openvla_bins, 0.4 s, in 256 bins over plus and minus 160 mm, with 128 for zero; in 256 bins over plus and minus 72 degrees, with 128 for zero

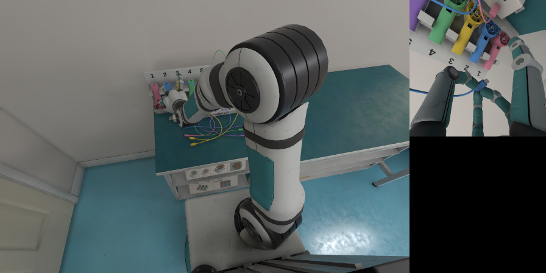R -161 -197 793, -40 -50 76, -88 -2 -48, 10, tips 0 -13 132, 89 -29 145, 6 12 132, -8 11 132, -89 -29 145. Base. Head -10 56. Camera 756, 0 -56 -83

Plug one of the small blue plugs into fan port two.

106 90 159 166 151 112 0 128 128 128 128 128 128 128 128 128 128 128 128 128 128 128 128 128 128 128 128
